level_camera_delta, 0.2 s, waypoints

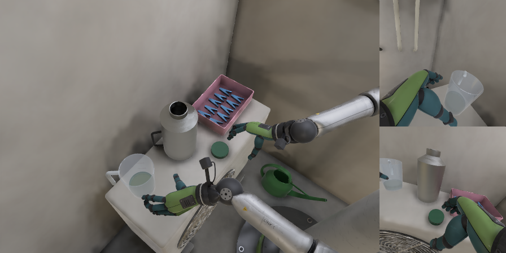R 190 812 444, -40 90 -19, -67 -15 73, 83, tips 15 -2 124, 21 96 125, 4 96 125, -13 96 122, -28 97 106. L -78 778 280, -56 62 55, 75 8 66, 96, tips 15 12 123, 22 -106 124, 4 -106 125, -13 -107 121, -28 -105 102. Camera 908, 1 84 54, 100 -1 0

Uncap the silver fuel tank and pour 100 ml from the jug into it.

R511495495493517507501t500500500i500500500m500500500r500500500l500500500 L494525495512490502500t500500500i500499500m500500500r500500500l500500500
